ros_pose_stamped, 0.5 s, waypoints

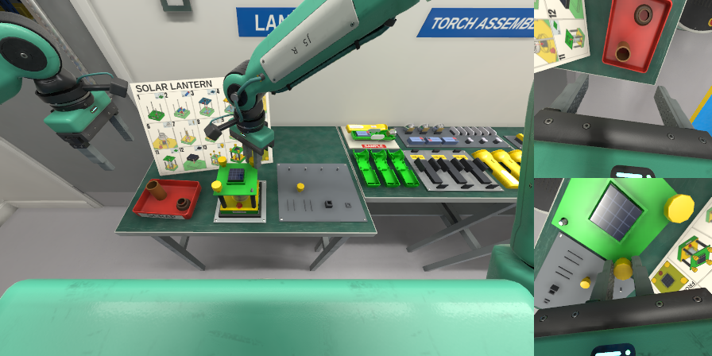R 477 41 145, 0 0 -100, 67 74 0, 24. L 446 362 216, 1 0 -100, -100 -1 -1, 90. Base. Head 0 52. Camera 129 2 514, 62 0 -79, 0 -100 0
right_pose: {position: {x: 0.4769, y: 0.0410, z: 0.1452}, orientation: {x: -0.360, y: -0.933, z: -0.001, w: 0.002}}
right_gripper: {position: 0.0239}
left_pose: {position: {x: 0.4455, y: 0.3617, z: 0.2164}, orientation: {x: -0.711, y: 0.703, z: -0.003, w: 0.004}}
left_gripper: {position: 0.0899}
base: {forward: 0.0000, left: 0.0000, turn_left: 0.000}
head: {pan: 0.001, tilt: 0.906}

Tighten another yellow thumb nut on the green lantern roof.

right_pose: {position: {x: 0.4769, y: 0.0410, z: 0.1452}, orientation: {x: -0.511, y: -0.860, z: -0.001, w: 0.002}}
right_gripper: {position: 0.0002}
left_pose: {position: {x: 0.4459, y: 0.3613, z: 0.2163}, orientation: {x: -0.710, y: 0.705, z: -0.003, w: 0.004}}
base: {forward: 0.0000, left: 0.0001, turn_left: 0.000}
